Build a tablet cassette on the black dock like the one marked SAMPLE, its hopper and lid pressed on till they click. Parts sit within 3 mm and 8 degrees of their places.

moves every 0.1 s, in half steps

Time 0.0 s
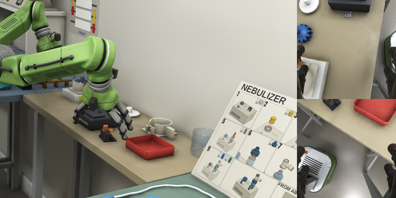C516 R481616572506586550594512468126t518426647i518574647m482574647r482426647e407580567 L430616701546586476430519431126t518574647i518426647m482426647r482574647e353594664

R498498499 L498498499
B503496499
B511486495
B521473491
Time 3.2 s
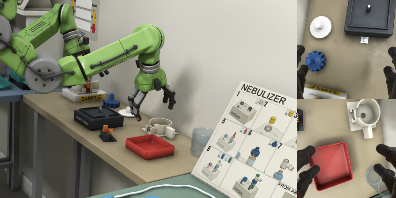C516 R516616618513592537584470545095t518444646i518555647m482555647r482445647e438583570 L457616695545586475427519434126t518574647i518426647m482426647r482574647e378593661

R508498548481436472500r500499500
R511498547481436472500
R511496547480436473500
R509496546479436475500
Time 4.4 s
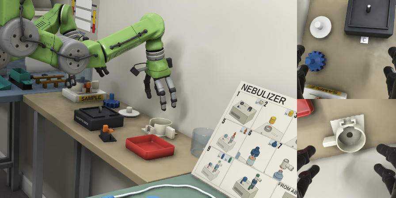C516 R524617648521597515454496589095t518444646i518555647m482555647r482444647e452574589 L457616695545586475427519434126t518574647i518426647m482426647r482574647e378593661

R508524543490468492500
R504530525497486497500
R500522506
hold
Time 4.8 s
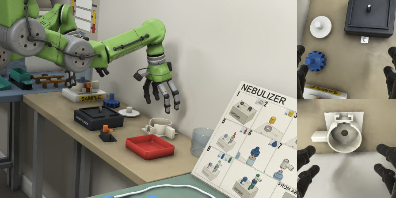C516 R525622653522597514445500583095t518444646i518555647m482555647r482444647e454573594 L457616695545586475427518434126t518574647i518426647m482426647r482574647e378593661

R497500497
hold
hold
hold
hold
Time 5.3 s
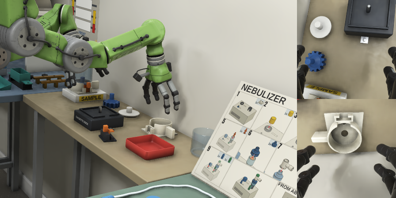C516 R525622653522596514445500584095t518444646i518555647m482555647r482444647e454574593 L457616695545586475427519434126t518574647i518426647m482426647r482574647e378593661

R499496497
hold
hold
hold
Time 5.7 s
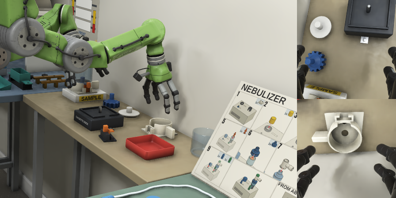C516 R525622653522596515445500584095t518444646i518555647m482555647r482444647e454574593 L457616695545586475427519434126t518574647i518426647m482426647r482574647e378593661

R499510497t500504500i500497500m500497500r500503500
R499524497t500506500i500495500m500495500r500505500
R500534496i500495500m500495500
R500538496i500495500m500495500r500505500
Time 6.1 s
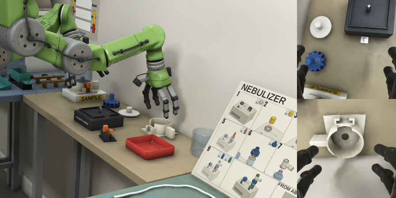C516 R525627652522597514445500584086t518449646i518551646m482551647r482448647e453575593 L457616695545586475427519434126t518574647i518426647m482426647r482574647e378593661

R500540494500500500500i500495500m500495500r500505500
R498540495t500501500i500495500m500495500r500505500
R497538497t500503500i500495500m500495500r500505500
R496536499t500504500i500495500m500495500r500505500
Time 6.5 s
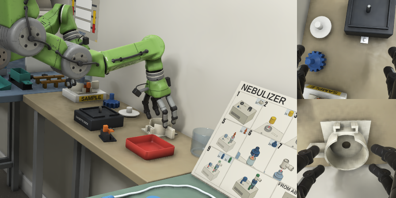C516 R525636652522597514445500584078t518451646i518546646m482545646r482454647e453578592 L457616695545586475427519434126t518574647i518426647m482426647r482574647e378593661

R498528499t500504500i500495500m500495500r500505500
R499520497t500504500i500495500m500495500r500505500
R499510497500500500500t500503500i500495500m500495500r500505500
Rt500504500i500495500m500499500r500500501
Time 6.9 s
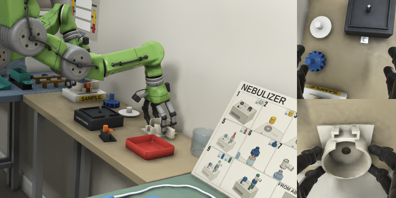C516 R525639652521597514445500584069t518456646i518541646m482542646r482457647e453579592 L457616695545586475427519434126t518574647i518426647m482426647r482574647e378593661

Rt500505500i500501500m500501500r500499500
Rt500505500i500501500m500501500
Ri500493500m500493500r500506500
R498498499t500512499i500478497m500478497r500520498
Rt500521496i500465491m500465492r500532493
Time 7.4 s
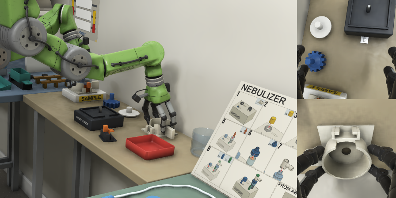C516 R525639652521597514445500584064t518459647i518540647m482541647r482458647e453579592 L457616695545586475427519434126t518574647i518426647m482426647r482574647e378593661

Rt500524495i500464490m500464490r500536491
hold
Ri500467491m500466491
R498494499
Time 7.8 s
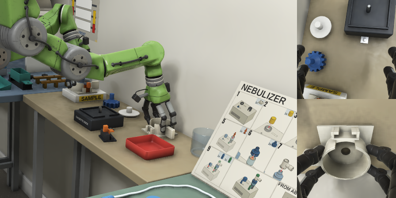C516 R525639652521597514445500584062t519460646i518538646m482539646r482458647e453579592 L457616695545586475427519434126t518574647i518426647m482426647r482574647e378593661

R496474499
R489452500e496482500 Le501500503
R464438506
R433438509
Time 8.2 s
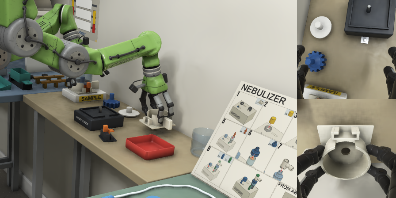C516 R520630653522597514445500584062t519460646i518538646m482539646r482458647e451577592 L457616695545586475427518434126t518574647i518426647m482426647r482574647e378594661

R409444516498498499500
R398456518
R393468518499496502500
R392476520499496502500
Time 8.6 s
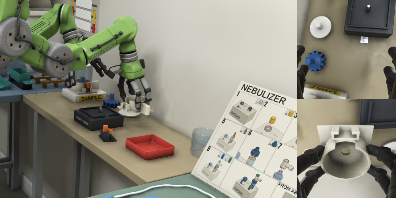C516 R500621656522597515443500582062t519460646i518538646m482539646r482458647e440577588 L457616695545586474427519434126t518574647i518426647m482426647r482574647e378593661

R391480519
R391480518499498502500
R396486517499496502500
R405492516
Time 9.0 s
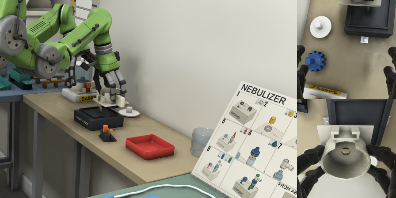C516 R478618660521597515442501581062t519460646i518538646m482539646r482458647e432578585 L457616695545586474427518434126t518574647i518426647m482426647r482574647e378593661

R428506512
R455516507
R480514501
hold
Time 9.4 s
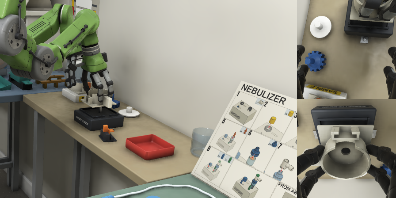C516 R470620662521597514442501581062t519460646i518538646m482539646r482458647e429580584 L457616695545586474427519434126t518574647i518426647m482426647r482574647e378593661

hold
hold
hold
hold
R500500500
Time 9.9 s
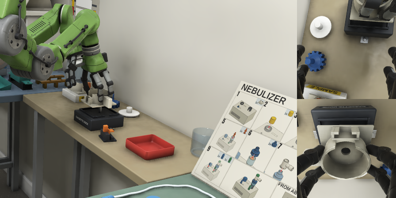C516 R470620662521597514442500581062t519460646i518538646m482539646r482458647e429580584 L457616695545586475427519434126t518574647i518426647m482426647r482574647e378593661

R503504499497500501500
R503508499
R503508499498498499500
R503508499498498499500
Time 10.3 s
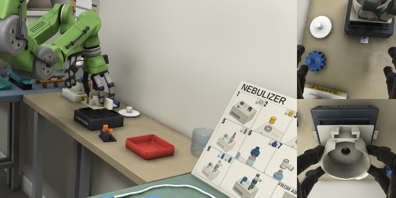C516 R471622662520597513441502581062t519460646i518538646m482539646r482458647e429580585 L457616695545586475427519434126t518574647i518426647m482426647r482574647e378593661

R503508499497498501500
R503508499497500501500
R501508498496500500500
R499508497496500500500
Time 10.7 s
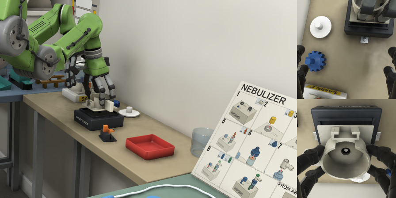C516 R472624662520598510441503581062t519460646i518538646m482539646r482458647e430580586 L457616695545586475427519434126t518574647i518426647m482426647r482574647e378593661

R498510499496500500500
R498510499496500500500
R498508499496500500500
R499506497i501467491m501466491r501535491
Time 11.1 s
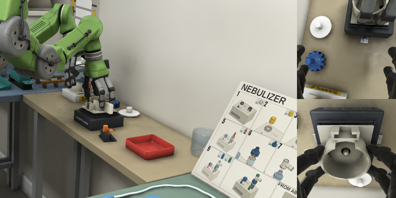C516 R471627662519598507441506580062t519460646i518538646m482539646r482458647e430580587 L457616695545586475427519434126t518574647i518426647m482426647r482574647e378593661

R499504497498500499500i501467491m501466491r501535491
R500502500i501467491m501466491r501535491
R500500504i501467491m501466491r501535491
R500500504502500501500i501467491m501466491r501535491
